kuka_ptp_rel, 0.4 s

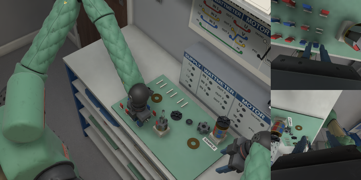R joints -36 112 47 107 136 -94 88, 618 -424 211, -27 37 -89, -81 -59 0, 68. L joints 130 20 -122 130 -67 57 -82, 509 -30 46, 0 1 -100, 11 -99 -1, 28. Torso joints 512. Camera 94 -678 1246, 33 53 -78, 85 -53 0

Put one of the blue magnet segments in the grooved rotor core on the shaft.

L: PTP_REL {A1 -0.11, A2 0.22, A3 0.02, A4 0.11, A5 -0.18, A6 -0.10, A7 -0.24}
L: GRIP(16.1)
